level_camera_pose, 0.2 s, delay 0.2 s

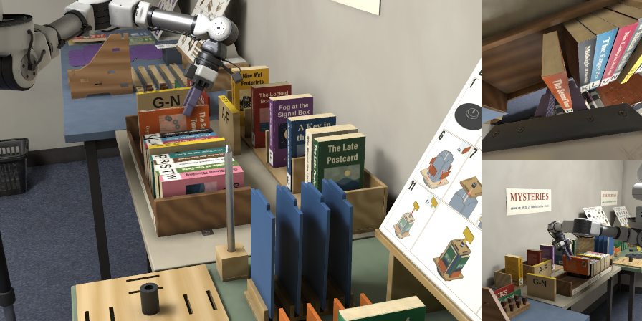R -152 483 1581, -45 85 -26, 25 -16 -95, 28. Base. Camera 630, -1 37 93, 100 2 0
R462621645455585474525484405028 B500500500

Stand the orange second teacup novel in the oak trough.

R463626643455585472525482405017
